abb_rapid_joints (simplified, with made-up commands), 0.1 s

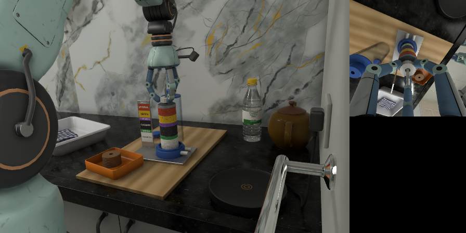R joints 11 26 86 2 62 -162, 524 -100 199, -1 0 -100, -87 49 1, 31, tips 0 -23 146, 20 11 146, -20 12 146. Torso joints 286. Base. Camera -265 -252 369, 95 16 -28, 14 -99 -7
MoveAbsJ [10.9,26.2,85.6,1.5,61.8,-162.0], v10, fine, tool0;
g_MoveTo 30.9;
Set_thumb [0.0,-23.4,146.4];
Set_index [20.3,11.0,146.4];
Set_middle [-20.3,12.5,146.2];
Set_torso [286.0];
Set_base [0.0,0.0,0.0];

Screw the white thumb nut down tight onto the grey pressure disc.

MoveAbsJ [10.8,26.1,85.7,1.2,61.6,-136.7], v20, fine, tool0;
g_MoveTo 15.7;
Set_thumb [0.0,-20.8,145.7];
Set_index [15.3,8.6,144.7];
Set_middle [-16.0,9.2,144.7];
Set_base [0.1,0.0,0.0];
